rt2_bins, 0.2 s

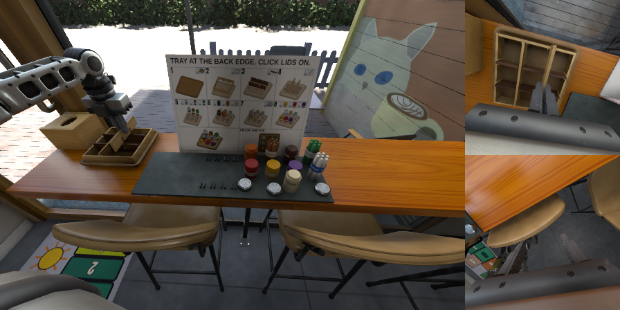R 422 -416 184, 0 0 -100, 0 -100 0, 70. L 467 518 81, 5 2 -100, 26 -97 0, 4. Base. Head 17 43. Camera 119 24 408, 70 22 -68, 29 -96 0

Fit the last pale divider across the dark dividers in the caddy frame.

0 128 128 128 128 128 128 92 125 127 124 128 128 128 255 128 128 128 128 128
